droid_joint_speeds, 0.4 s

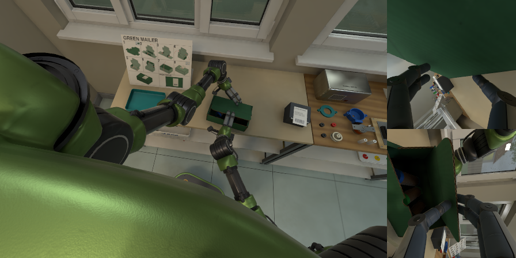R joints -46 -12 105 -31 -60 48, 507 23 186, 99 11 -9, 9 1 100, 5, tips 0 -9 145, 12 14 146, -12 13 147. L joints -5 36 44 20 -68 -124, 656 30 109, -21 -77 -60, 56 41 -72, 80, tips 0 49 145, 12 -48 147, -12 -49 146. Torso joints 678. Base. Camera 86 25 909, 35 17 -92, 43 -90 0

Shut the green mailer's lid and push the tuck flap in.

[-0.03, 0.00, -0.29, -0.51, 0.44, 0.45, 1.00, 0.000, 0.045, -0.028, 0.000, -0.046, -0.017, 0.000, -0.042, -0.019, 0.00, 0.00, 0.00, 0.00, 0.00, 0.00, 0.36, 0.000, 0.000, 0.000, 0.000, 0.000, 0.000, 0.000, 0.000, 0.000, 0.000, 0.000, 0.000, 0.000]
